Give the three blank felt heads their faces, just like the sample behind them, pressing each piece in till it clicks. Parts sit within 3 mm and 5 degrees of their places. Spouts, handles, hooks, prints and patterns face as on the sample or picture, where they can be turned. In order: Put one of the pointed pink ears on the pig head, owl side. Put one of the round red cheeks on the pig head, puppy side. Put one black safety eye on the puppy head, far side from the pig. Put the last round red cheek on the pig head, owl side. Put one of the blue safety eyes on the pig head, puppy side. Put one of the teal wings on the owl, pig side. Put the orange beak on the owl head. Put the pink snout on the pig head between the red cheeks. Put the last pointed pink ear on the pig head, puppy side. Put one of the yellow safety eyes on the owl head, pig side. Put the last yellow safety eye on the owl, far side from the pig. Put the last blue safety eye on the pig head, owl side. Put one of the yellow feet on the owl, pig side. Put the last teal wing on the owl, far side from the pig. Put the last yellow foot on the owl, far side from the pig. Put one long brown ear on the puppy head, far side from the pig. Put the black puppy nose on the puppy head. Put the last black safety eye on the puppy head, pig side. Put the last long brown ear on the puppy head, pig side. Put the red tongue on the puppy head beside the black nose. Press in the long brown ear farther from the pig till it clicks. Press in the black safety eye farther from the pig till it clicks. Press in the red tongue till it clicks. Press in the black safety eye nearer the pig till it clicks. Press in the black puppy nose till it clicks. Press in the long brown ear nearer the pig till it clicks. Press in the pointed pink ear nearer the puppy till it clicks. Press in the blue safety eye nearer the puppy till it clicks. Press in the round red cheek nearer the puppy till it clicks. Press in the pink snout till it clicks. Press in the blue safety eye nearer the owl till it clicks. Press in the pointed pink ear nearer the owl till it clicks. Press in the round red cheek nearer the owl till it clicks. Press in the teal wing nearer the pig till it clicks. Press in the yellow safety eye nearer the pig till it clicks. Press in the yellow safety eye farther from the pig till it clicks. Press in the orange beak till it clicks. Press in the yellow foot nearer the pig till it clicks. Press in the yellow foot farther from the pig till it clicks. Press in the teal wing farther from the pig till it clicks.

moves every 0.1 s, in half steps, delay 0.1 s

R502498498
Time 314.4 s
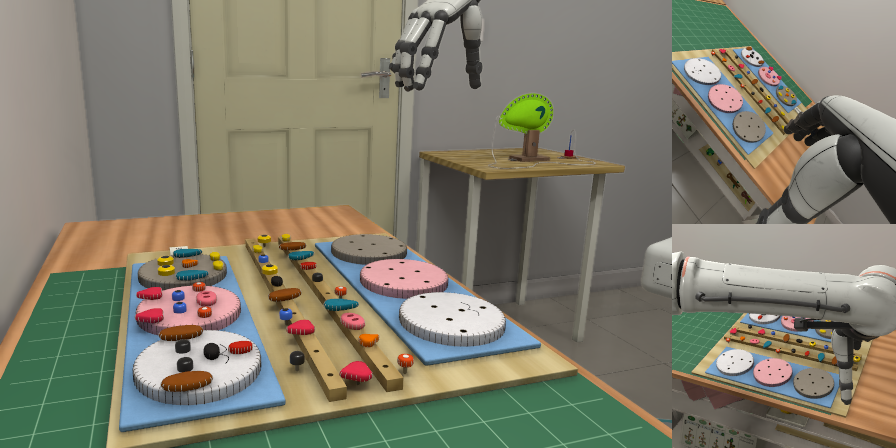C516 R553507532500600500421500439136t521485675i530648677m506649678r482650673l460647646e645436480

B501503495
B504511482
B508521465
R501498496 B512530451
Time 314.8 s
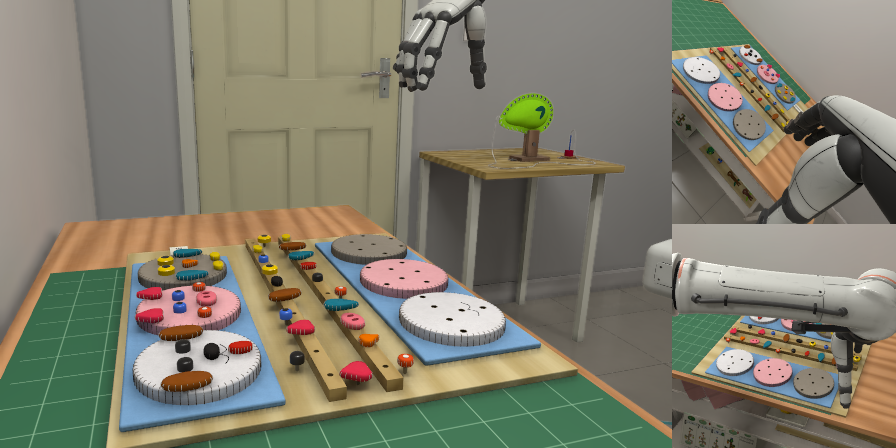C516 R557507534500600500419501442136t521485675i530648677m506649678r482650673l460647646e646436479

B515536440
B516538436
B515536439
B513532444
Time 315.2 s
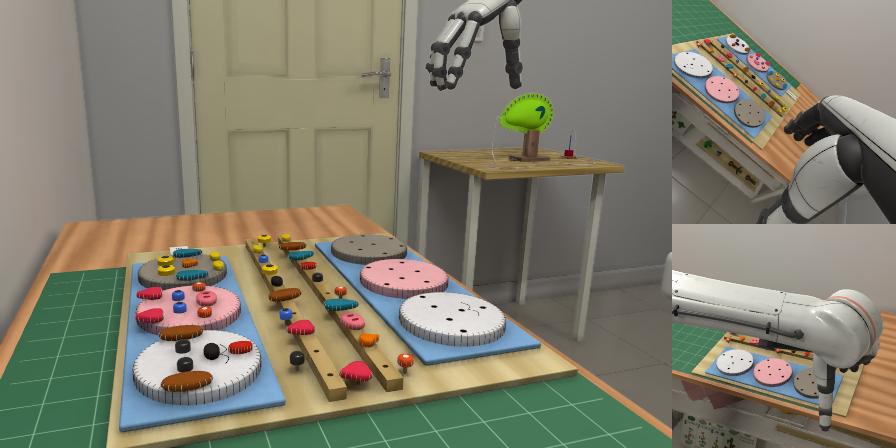C516 R574507537500600500409500458136t521484675i530648677m506649678r482650673l460647646e651436468

B510526455
B506517472
B502506489
hold
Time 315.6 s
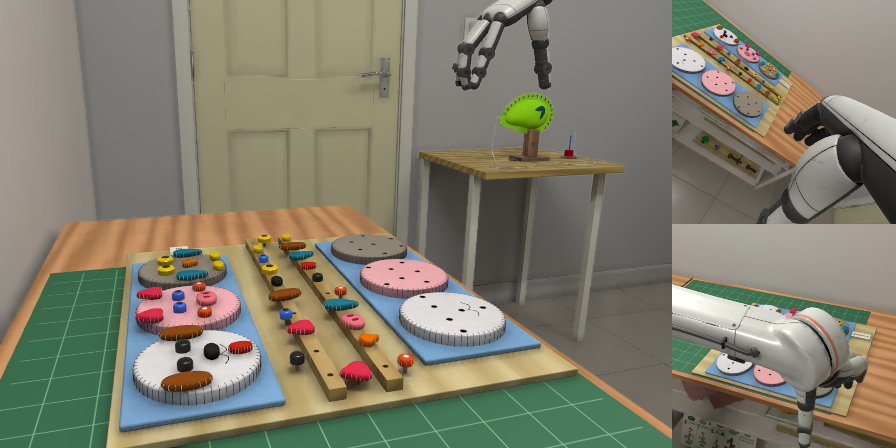C516 R585507537500600501405500468136t521484675i530648677m506649678r482650673l460647646e654436459

hold
hold
hold
hold
Ri498500500m500488500r500497501
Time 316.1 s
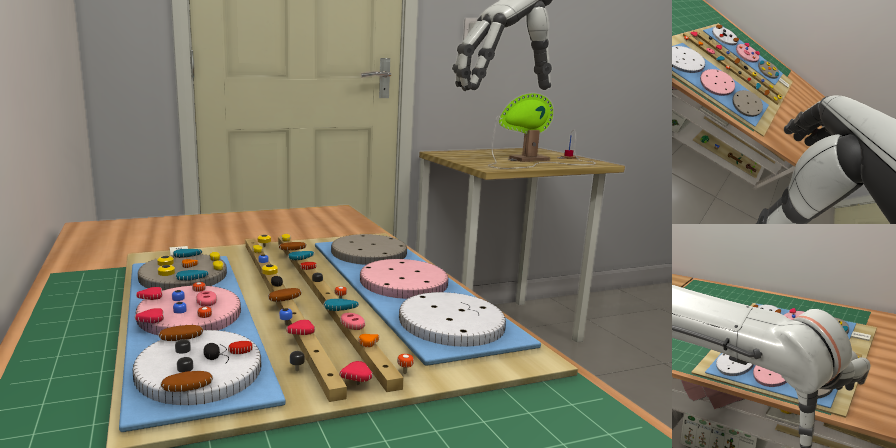C516 R585507538500600500405500468136t521484675i530648677m506649678r482650673l460647646e654436459

Ri496500500m500457491r500465500l501486506
Ri493500499m501425462r501423476l505444506
Ri493500499m503429441r503416439l510413476
Rm505458440r504446424l508427440
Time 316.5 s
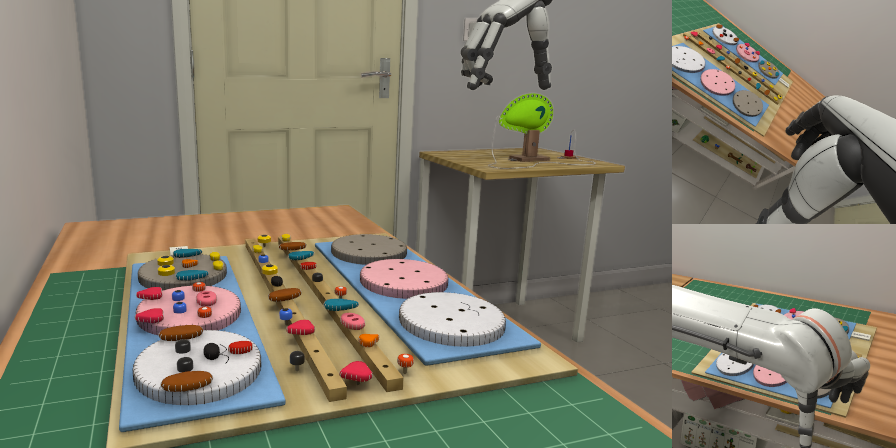C516 R585507538500600500405500468106t521484675i523648676m506575643r483574649l465590651e654436459

Rm503487469l505464437
Rm500497486l501496461
Rm500500494r500501495l500501488
Rm500500495r500500498l501501496
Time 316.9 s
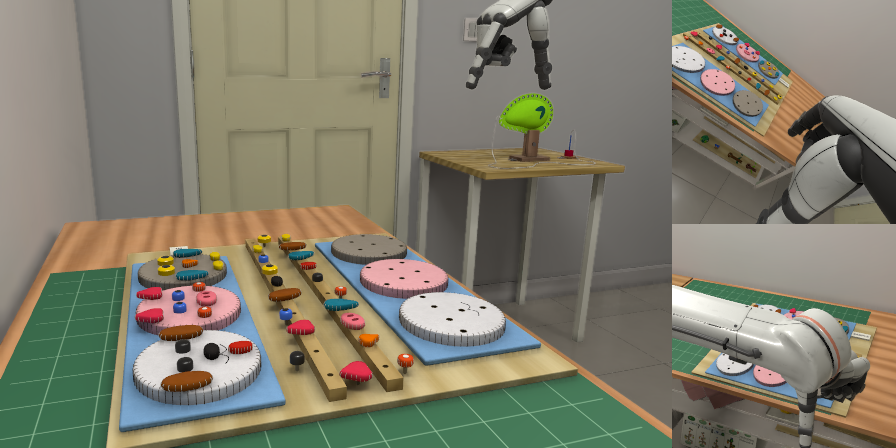C516 R585507538500600500405500468099t521484675i521648676m509562608r486557595l469555587e654436459

Rl501500498
hold
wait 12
R491498485t500504501i500489502
R480498467t500509501i500484502
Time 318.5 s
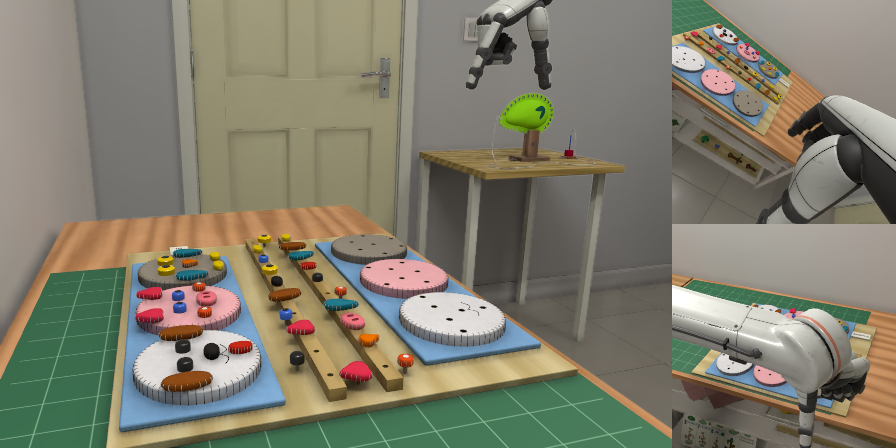C516 R585507538500600500405500468100t521484675i521648676m509562606r486557594l470555585e654436459

R466498443500500502500t500511501i500483501
R454498423t500513500i500487500
R448498412498498502500t500512500i500488500
R445496408499498504500t500513500i500486500
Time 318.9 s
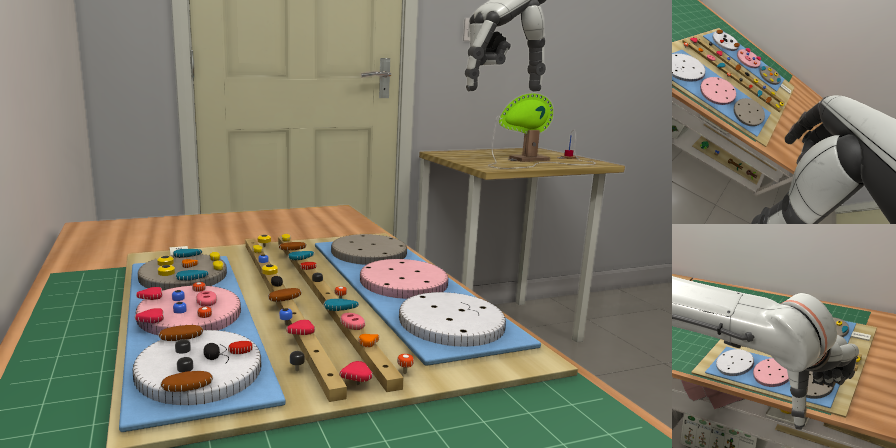C516 R576507524500600500405500468075t522499676i521627678m509562606r486557594l470555585e656434449

R446498410t500513500i500487500
R443498406499500504500t500513500i500488500
R443498408t500512500i500488500
R443498406499498504500t500511500i500488500
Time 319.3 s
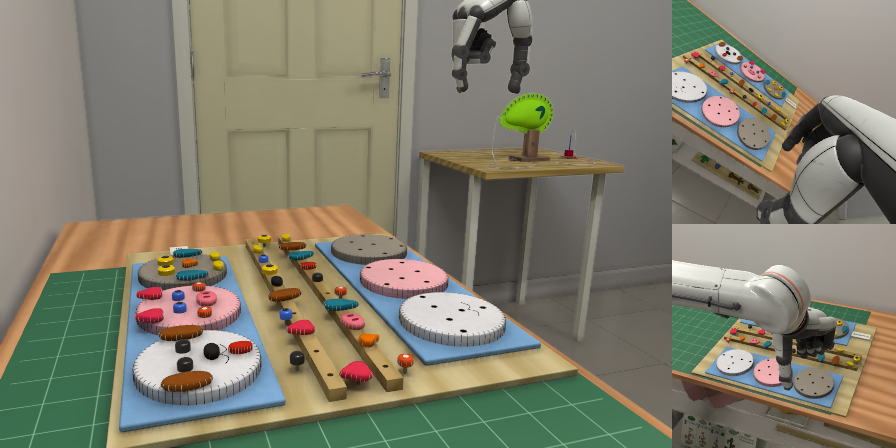C516 R563507505498600500405498468051t522514676i521611678m509562606r486557594l470555585e659433441

R443498408499498504500t500510500i500489500
R444498410497500507500t500510500i500495500
R445498408t500510500i500496500
R446498410499498504500t500499500i500499500
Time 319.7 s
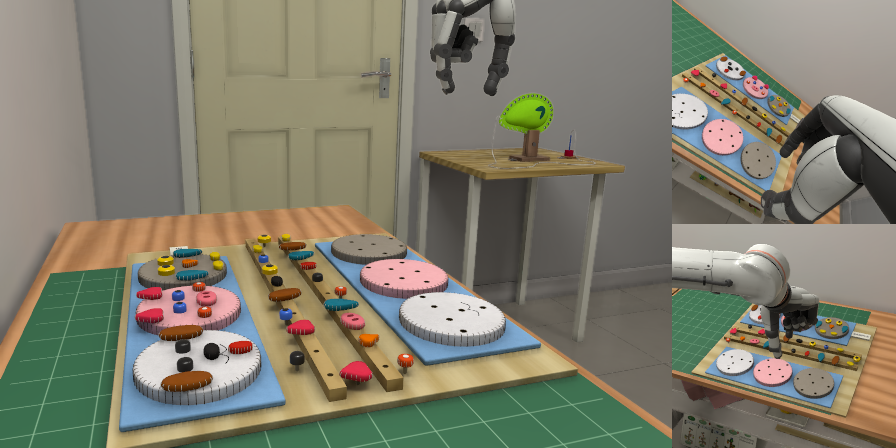C516 R552507487497600500406497467034t522525677i521600678m509562605r486557594l470555585e662433437

R443498408499498504500t500506499i501489498m500500498r500501498l500501498
R443498408t500501500i500499500m500501500r500501500l500501500
R446498410497500507500t500505500m500500501
R446498410t500501500i500502500r500500501l500500501
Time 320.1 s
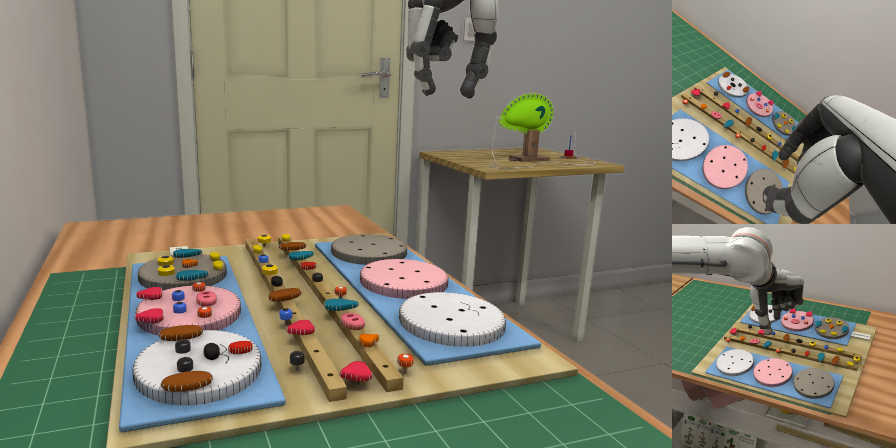C516 R538507465496600499406496466026t522531676i522595677m509562604r486558593l470556584e662433437

R446498412t500511498i501489498m500500498r500500498l500500498
R444498412499498504500t500501500i500501500m499500500r500499500l500499500
R452498425t500505500i500497500m500500499r500500499l501500499
R463498439497500505500t500496501i499507501m500500502r500500502l501500501
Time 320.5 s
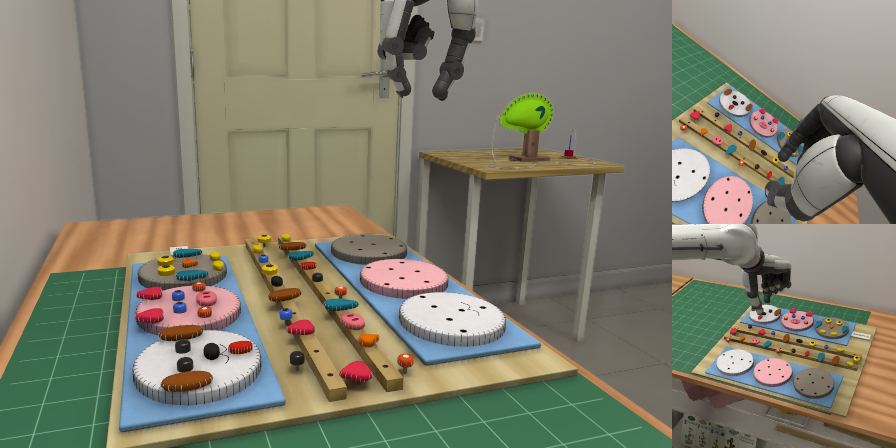C516 R526507446494600499406494465019t522537676i522593677m509562604r486557593l469555584e658433437

R475498460497500505500r500500501
R484498476m500500501
R494498489
hold
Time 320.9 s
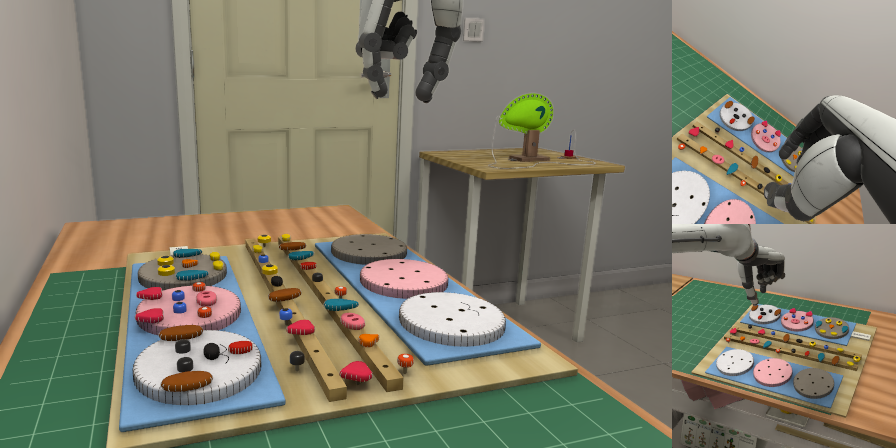C516 R521507438492600498407492465024t522534676i522598678m509562606r486557594l470556585e656433437

hold
hold
hold
hold
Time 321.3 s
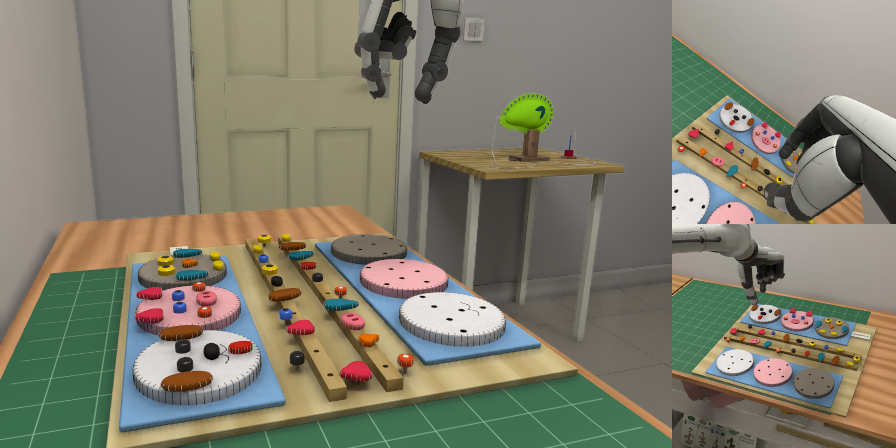C516 R521507438492600498407492466024t522534676i522598678m509562606r486557594l470556585e656433437

R500498502
hold
R502498502
hold
hold
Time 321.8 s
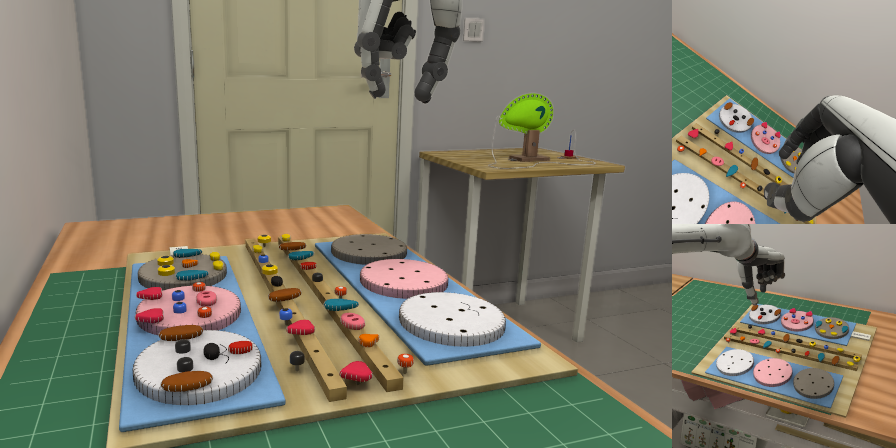C516 R521507438492600498407491466024t522534676i522598678m509562606r486557594l470556585e656433437

hold
R500506500e500508500
R500520500e500522500
R502536500e500536500
R502548500e500542500
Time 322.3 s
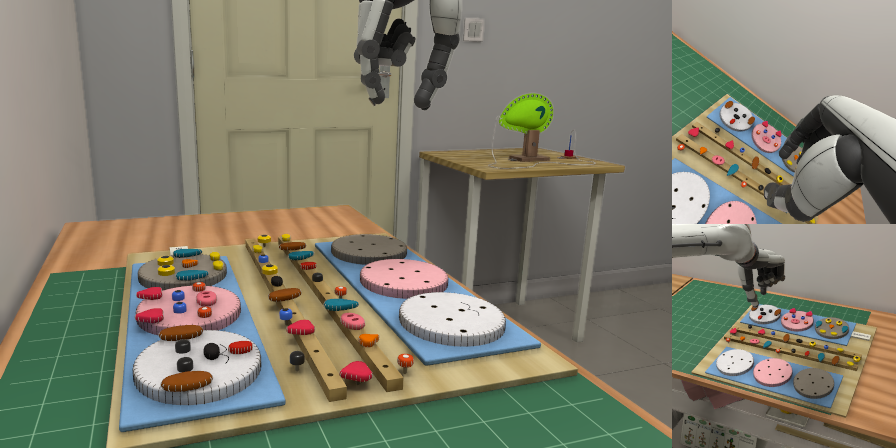C516 R521510438492600498407491466024t522534676i522598678m509562606r486557594l470556585e656435437

R500548500e500542500
R500546502e500542500
R502542502e502542500
R502542500e502542500
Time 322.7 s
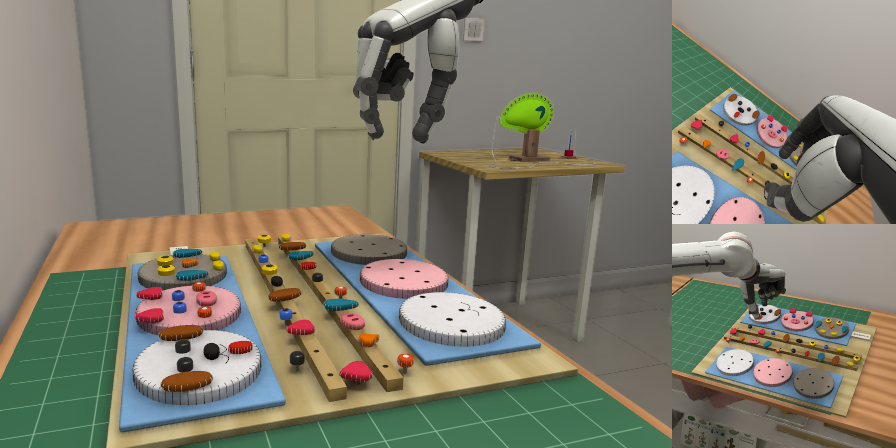C516 R521521438492600498407491466024t522534676i522598678m509562606r486557594l470556585e655444437

R502538500e502540500
R502536500e502540500
R502534502e502540500
R500528500e502540500
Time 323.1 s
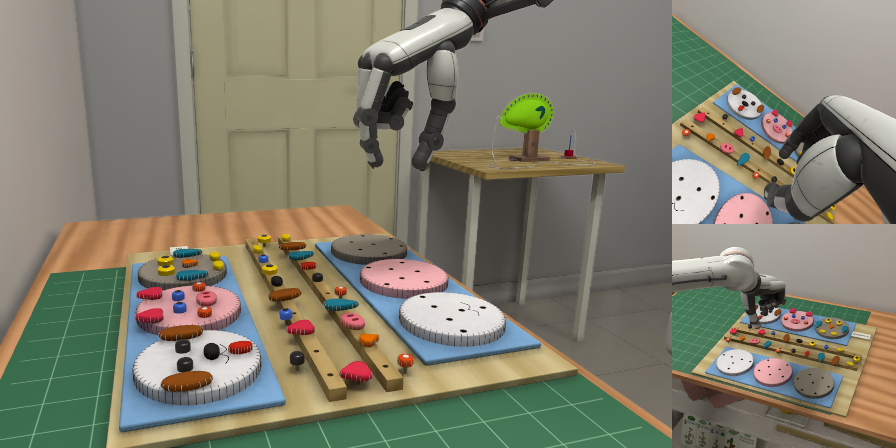C516 R521531438492600498407491466024t522534676i522598678m509562606r486557594l470556585e656456437

R500512500e502526500
hold
hold
hold
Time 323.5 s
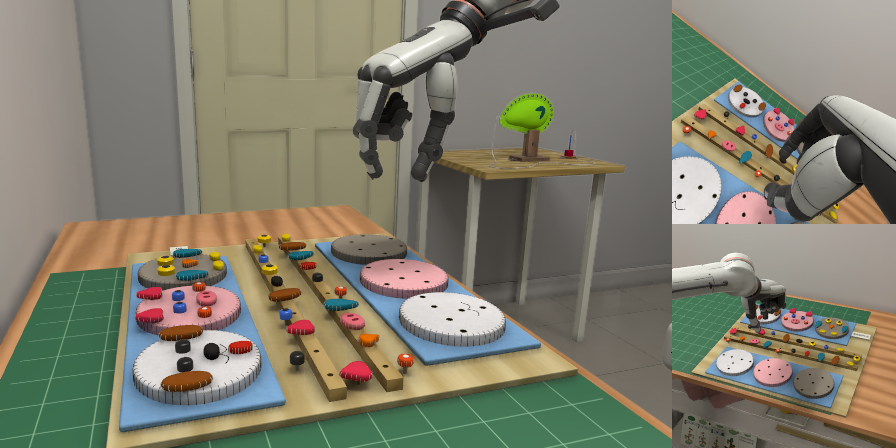C516 R521533438492600498407491466024t522534676i522598678m509562606r486557594l470556585e656459437

hold
R499506492500506500500t500501500
R497510480500512500500t500502500i500499500
R494518465500522500500t500508499i500494499m500500497r500500498l500500498
R492522453500530500500t500501500i499500500m500500499r499500500l500499500
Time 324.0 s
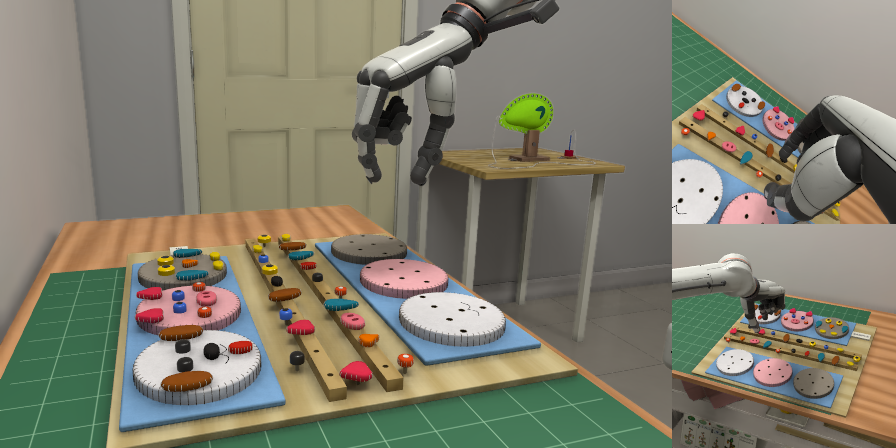C516 R520534436492600498405492470024t522535676i522598678m509562606r486557594l470556585e656459437

R489524451502530500500t500507499i500494499m500500498r500500498l500500498
R490522453502530502500t500497501i500503501m500500502r500500501l500500501
R490524453500530502500i500502501
R489522451500528500500
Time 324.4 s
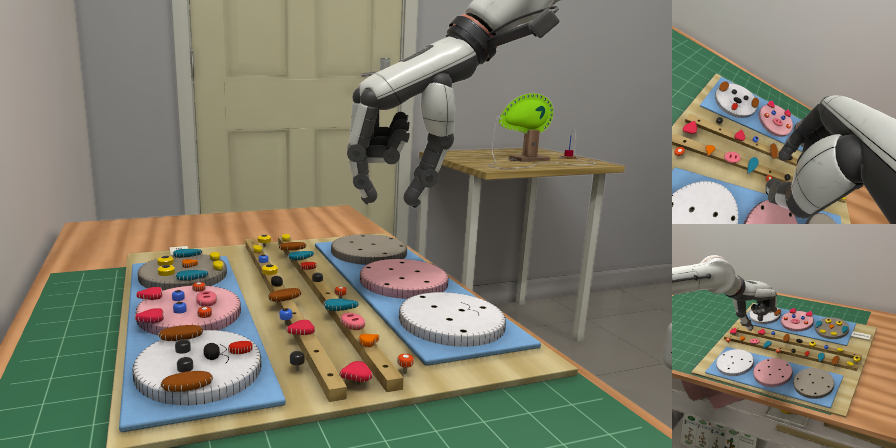C516 R518540425492600501400492495018t522539676i522595678m509562604r486557593l470556584e656459435

R489524451500530500500t500498500
R489526449500534500500
R488528445500536500500
R486528442500536500500
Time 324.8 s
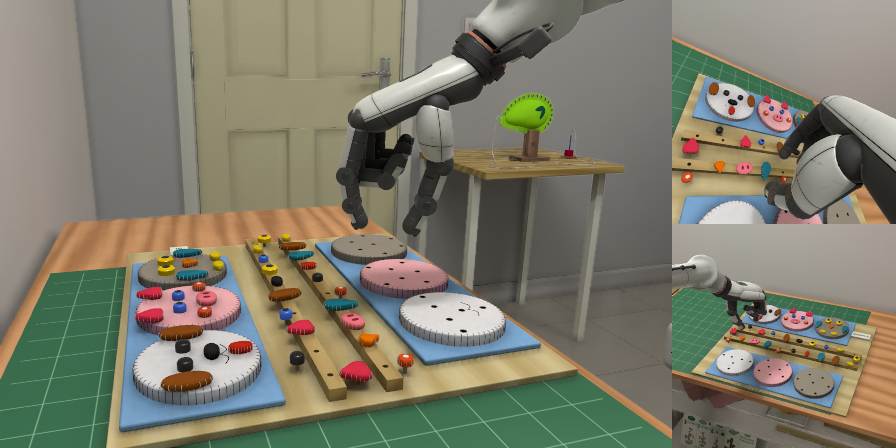C516 R515546414493600502402493519022t521536677i522598678m509562606r486557594l469556585e650460432

R486528442500536500500
R486528444500536500500
R486530446500536500500
R486530444500536500500
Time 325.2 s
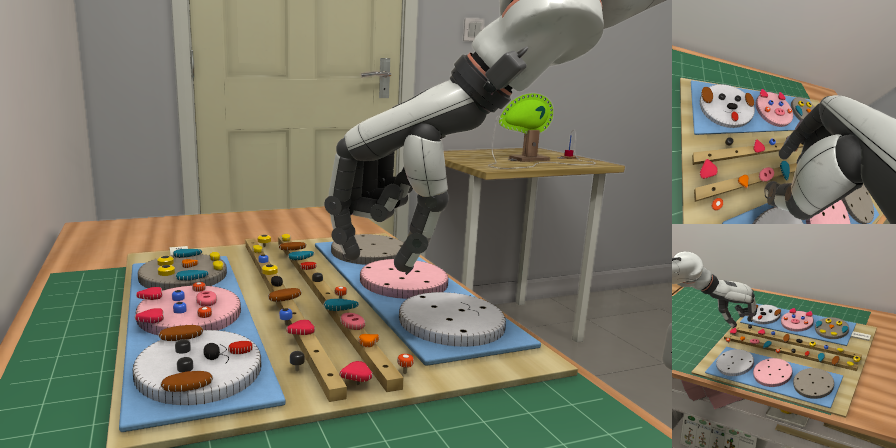C516 R512552401494600504411493546022t521536676i522598678m509562606r486557594l469556585e638463424

R488530445500536500500
R489530449500536498500
R490528453500534498500
R492526463500526498500
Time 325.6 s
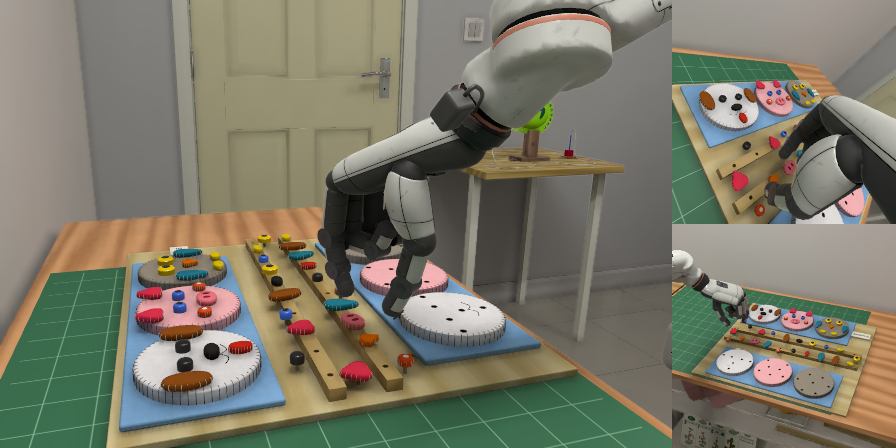C516 R509558391495600506426492567022t521536676i522598678m509562606r486557594l469556585e628469416

R495522472500518500500
R497520482500510500500
R498518490
R499510496
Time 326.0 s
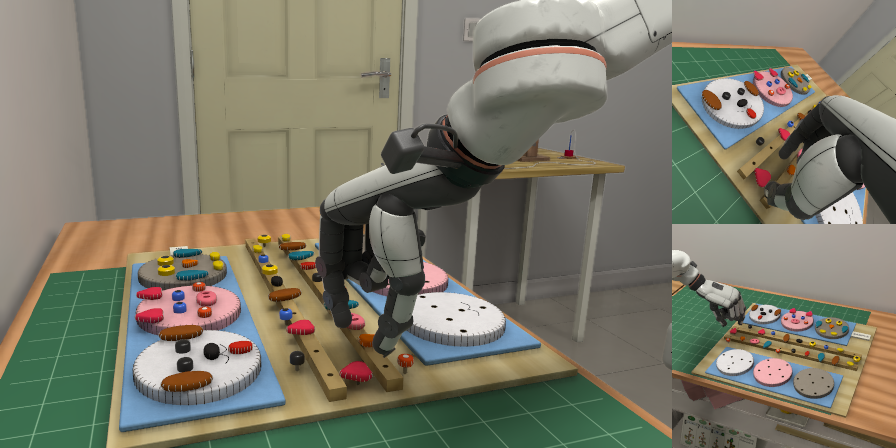C516 R508564384497600507437492577022t521536676i522598678m509562606r486557594l469556585e619476408

hold
hold
hold
R501508504500504500500
R501518504500508500500
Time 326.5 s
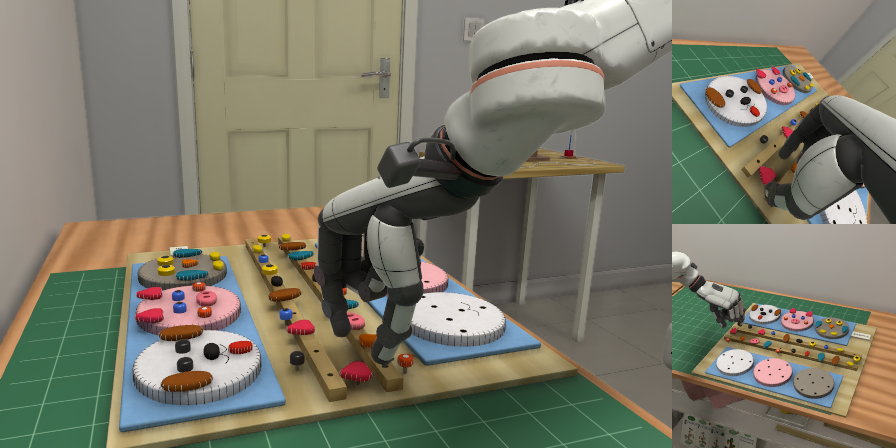C516 R507565383497600507437493577022t521536676i522598678m509562606r486557594l469556585e619476408

R502526502500506500500
R502526502498504500500
R502524502
R500518502
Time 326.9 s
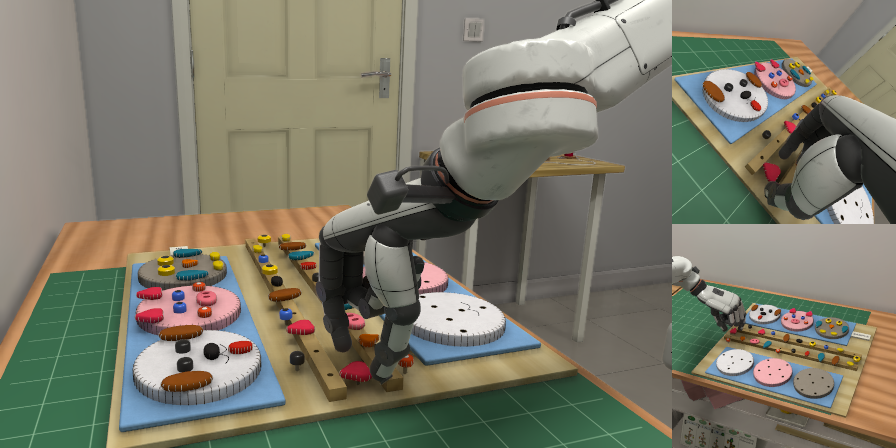C516 R508571383497600506441493580022t521536676i522598678m509562606r486557594l469556585e617478407

R500510502
hold
hold
hold
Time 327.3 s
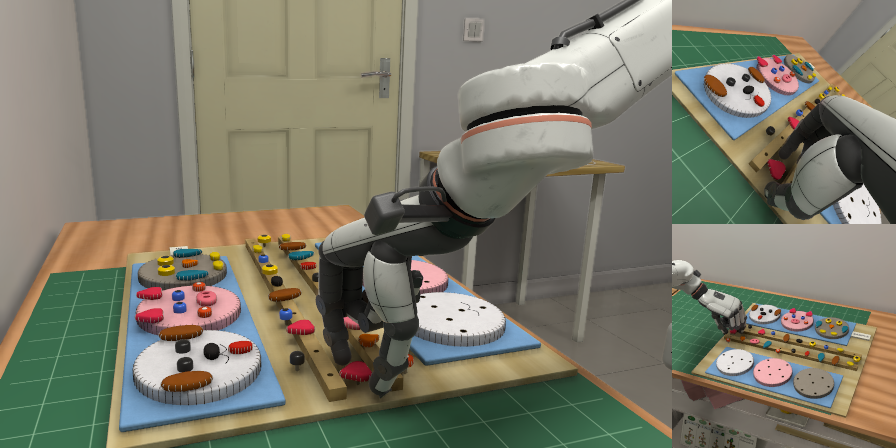C516 R507573383497600506441493580022t521536676i522598678m509562606r486557594l469556585e617478407

hold
R502496502
hold
R502496502
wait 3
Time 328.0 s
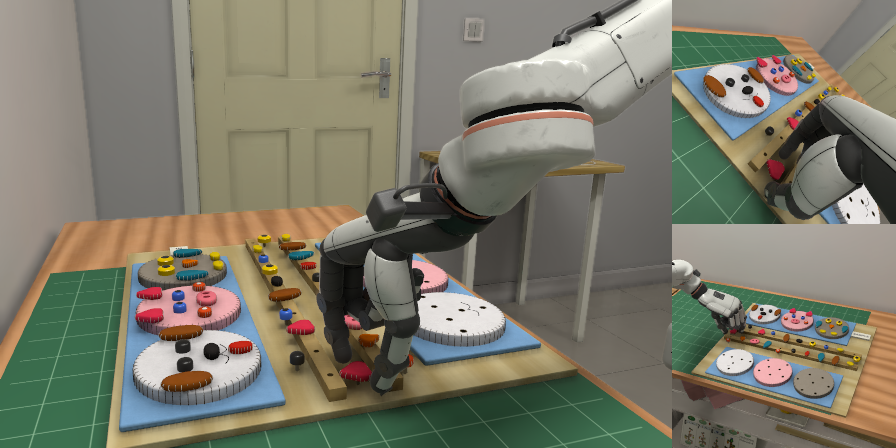C516 R508573383497600506441493580022t521536676i522598678m509562606r486557594l469556585e617478407

Rt500505500i500494500
hold
Ri500494500
Rt500504500i500494500
Rt500504500i500494500
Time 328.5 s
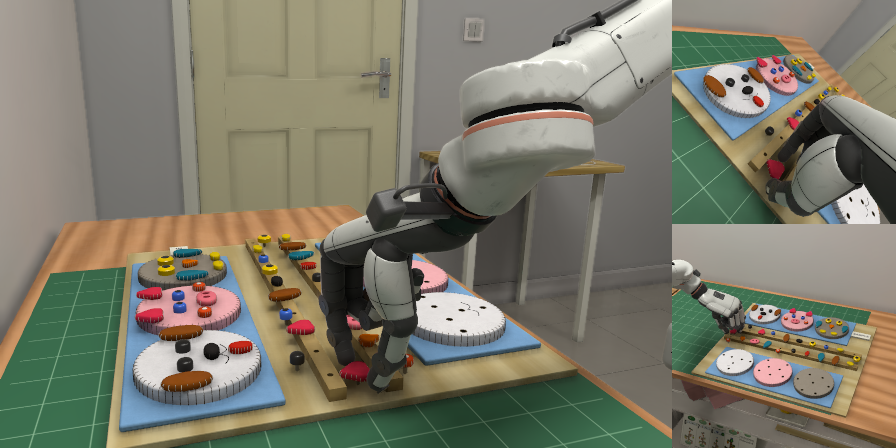C516 R508573383497600506441493580015t522541676i522592679m509562606r486557594l469556585e617478407

Ri500493500
Rt500499500i500497499
Rt500503499i501495498m500500498r500500499l501500499
Rt500506498i501494497m500499495r500500496l501501496
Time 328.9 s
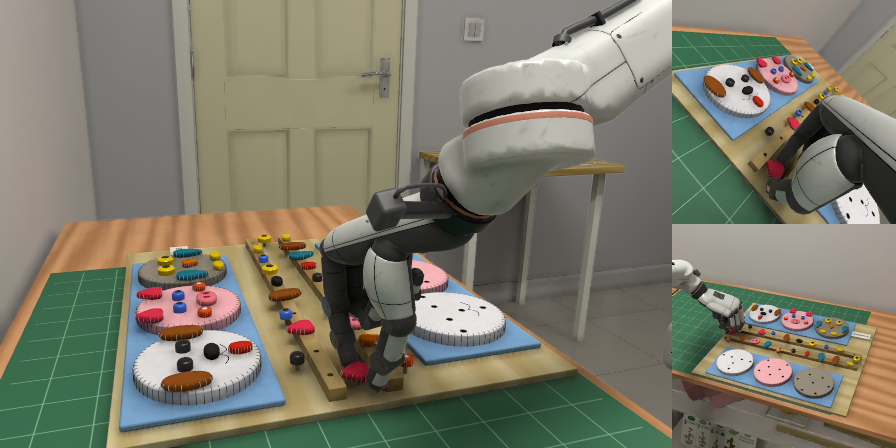C516 R508573383497600506441493580012t522541677i522587678m509562606r486557594l469556585e617478407

Rt500508498i500495499
R500494502m500500495r500500496l501501496
R500488502m500500495r500500496l501501497
R502478502t501506499r500500496l500501497
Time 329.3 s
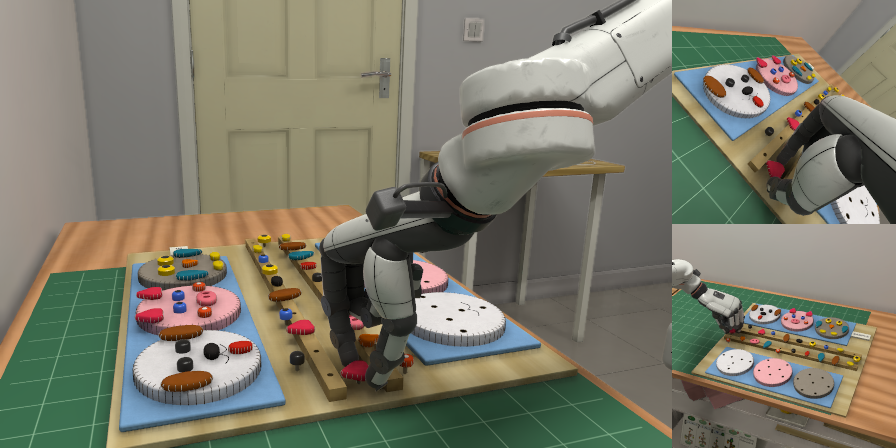C516 R508572383497600506441493580009t521543676i522586678m509562599r486557588l470557580e617478407

R502468502i501495498m500500496r500501496l500500497
R503460516m500500496r500501496l500501497
R503458540
R506466568500502500500m500501497r499501497l500501497
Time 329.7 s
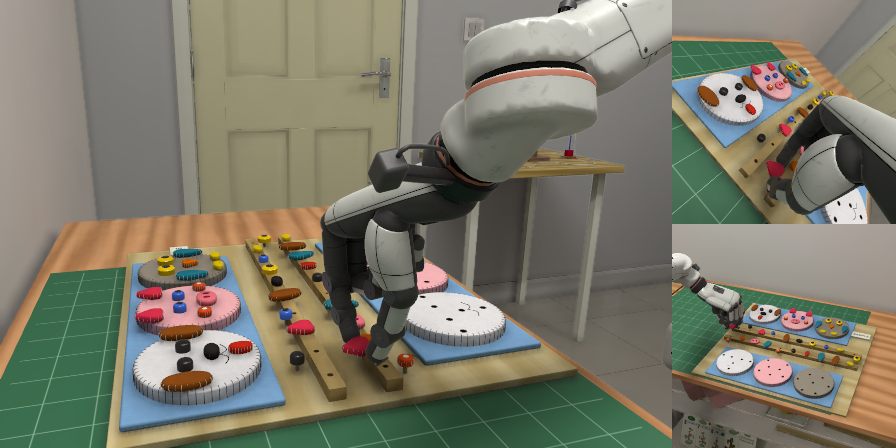C516 R508565386497600506441493580009t522543676i522585678m510562595r486558584l470558576e619476408

R509482590500504500500
R510494604500504500500m500501498r499502498
R511498608
R510498606500502500500
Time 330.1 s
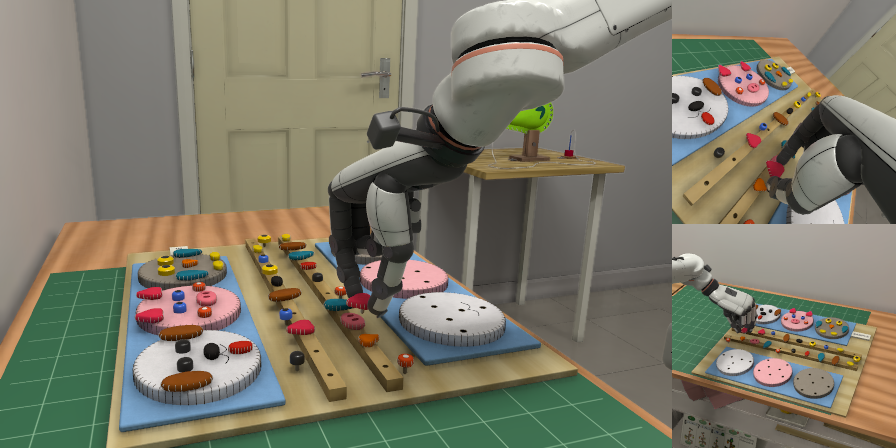C516 R510562409497600506442494581009t522544676i522585677m510563592r486559581l469558574e626469419

R510498606502504500500
R510498606502504500500
R510498604502504500500
R510498606
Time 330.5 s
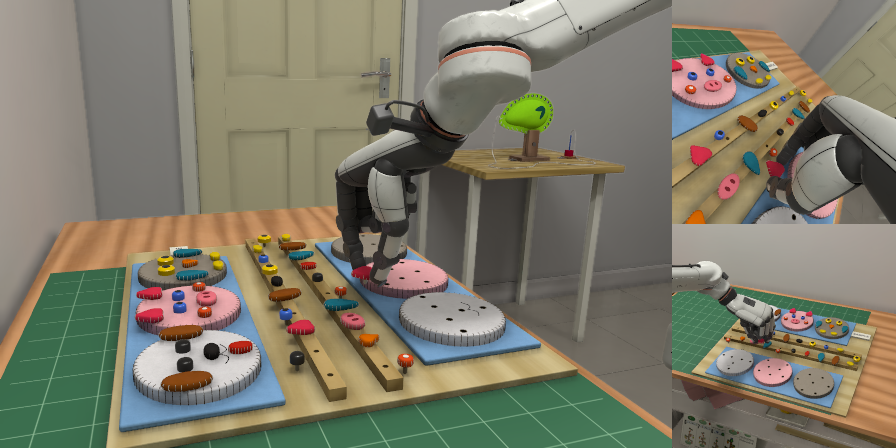C516 R512562429498600506444494583009t522544676i522585677m510563592r486560581l469558574e629466425

R510498604502504502500
R511498596
R510502580
R508506557502502500500
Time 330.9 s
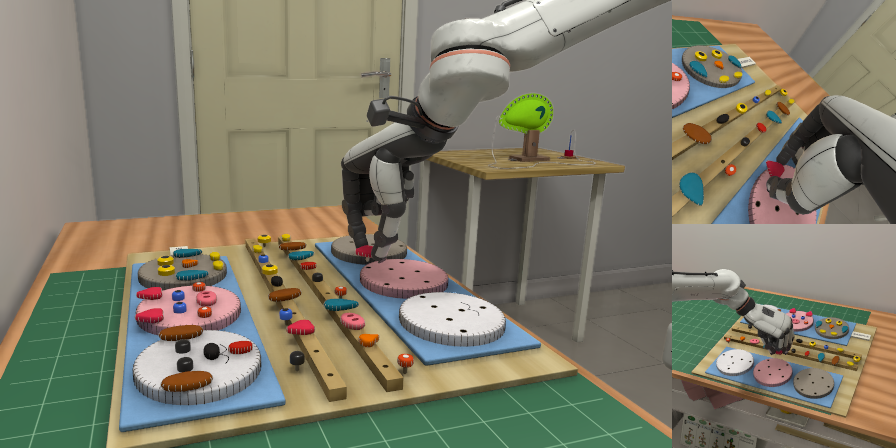C516 R514562450498600506445494584009t522544676i522585677m510563592r486560581l469558574e633464432

R504508534
R502508514
R501504504
hold
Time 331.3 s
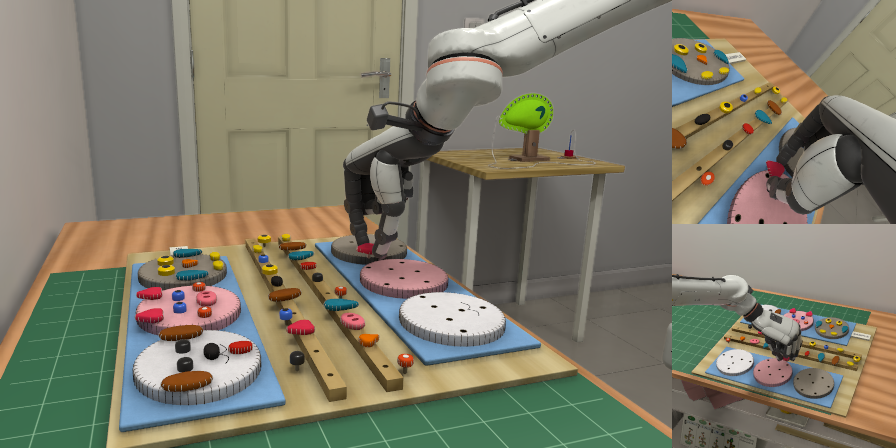C516 R515564457498600506446494584009t522544676i522585677m510563592r486560581l469558574e634464434

R502498500
hold
R502502502
R500512502
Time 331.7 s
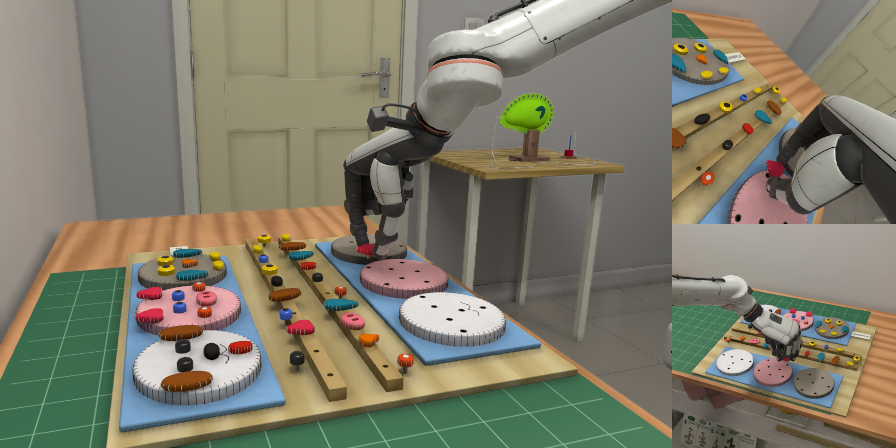C516 R515564457498600507446493584010t522543676i522586678m510563592r486560581l469558574e634464434

R500516502
R500512500
R500508500
R500508500
